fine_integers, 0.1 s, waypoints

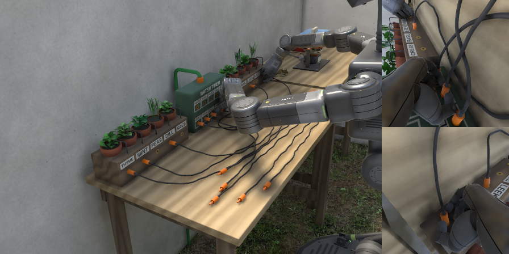R 655 -524 837, 67 -32 -67, -9 86 -50, 10, tips 19 29 107, 18 64 108, 6 43 67, -10 43 59, -21 40 53. L 658 -54 833, 68 3 -74, 5 99 9, 9, tips 21 -30 107, 18 -63 108, 6 -45 63, -11 -43 56, -22 -42 51. Base. Camera -141 1270 1524, 53 -73 -44, -83 -56 -6
65494,-52357,83650,-3480,23613,-5918,954,1923,2897,10718,1765,6353,10770,637,4348,6713,-982,4284,5880,-2139,3959,5338,65767,-5392,83306,1083,23981,862,910,2115,-3000,10664,1767,-6304,10794,648,-4516,6258,-1056,-4270,5599,-2186,-4174,5109,0,0,0

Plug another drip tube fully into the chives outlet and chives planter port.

64645,-52405,83558,-3479,23616,-5921,907,1871,2949,10712,1735,6383,10765,637,4348,7313,-977,4020,6531,-2072,3912,5733,64838,-5275,83021,1017,24078,896,956,2112,-3010,10651,1721,-6308,10784,646,-4518,6249,-1076,-4284,5562,-2158,-4179,5127,-4,-2,-4
